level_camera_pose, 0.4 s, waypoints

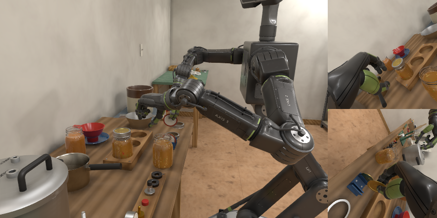R 40 357 1124, -33 94 7, -3 6 -100, 0, tips 15 40 124, 24 54 125, 7 53 125, -10 42 56, -22 42 51. L -56 274 823, -35 88 32, 67 47 -57, 28, tips 15 -25 125, 24 -69 125, 6 -69 125, -10 -40 66, -22 -39 60. Base. Camera 500, 0 27 96, 100 -1 0
R510589531467594507497506400000t500500500i500500500m500500500r500500500l500500500 L486568456465588532567547443028t500500500i500500500m500500500r500500500l500500500 B500500500

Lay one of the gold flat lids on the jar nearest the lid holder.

R510582525439579503525523406000t501513495i498495498m499492496r500500501l501499501 L486569456465588532567547443028t500501500r500500499
